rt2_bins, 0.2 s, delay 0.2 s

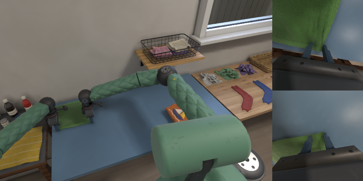R 793 195 795, 0 0 -100, -100 9 0, 37. L 814 411 795, 1 -1 -100, -100 8 -1, 34. Base. Camera -73 221 1714, 71 -29 -64, -39 -92 -1

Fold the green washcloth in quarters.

0 130 128 128 128 128 128 205 130 128 128 127 127 128 205 128 128 128
